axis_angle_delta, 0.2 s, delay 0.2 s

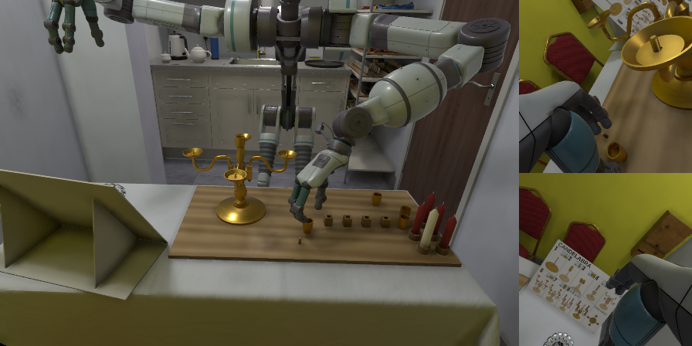R 604 -509 486, 0 0 -100, 100 0 0, 119, tips 21 -14 152, 30 130 154, 6 130 155. L 691 124 88, 0 0 -100, -79 62 0, 55, tips 21 -20 153, 34 -95 154, 9 -96 154. Base. Camera 1419 96 565, -88 -14 -46, -16 99 1

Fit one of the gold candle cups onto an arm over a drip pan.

right position: 0.0 0.0 0.0; index: 0.0 0.0 0.0; middle: 0.0 0.0 0.0
left position: -0.1 0.0 -2.5; rotation: -0.34 0.94 0.00 0.4; gripper: 4.5; thumb: 0.0 -0.5 0.0; index: 0.0 0.5 0.0; middle: 0.0 0.6 0.0
base: 0.0 0.0 0.0
